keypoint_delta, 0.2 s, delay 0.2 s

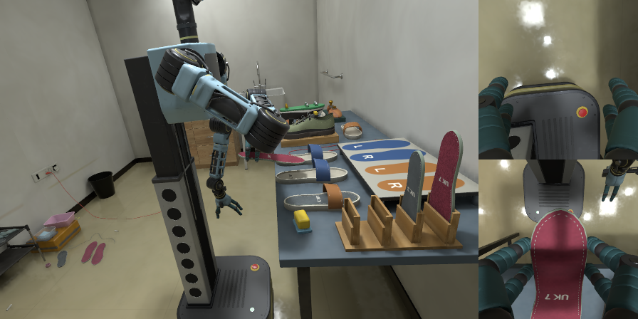R 4 359 948, -17 98 2, 9 -1 100, 59, tips 18 -37 131, 19 39 131, -19 39 131, -19 -37 131. L -164 785 1215, 18 96 22, 97 -14 -18, 112, tips 19 66 131, 19 -66 131, -19 -66 131, -19 66 131. Base. Camera 1281, -5 37 93, 99 14 0

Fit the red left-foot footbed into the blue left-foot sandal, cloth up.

R548542492502500514499500485t500516498i500474495m500473495r500526495 L500500500 B500500500
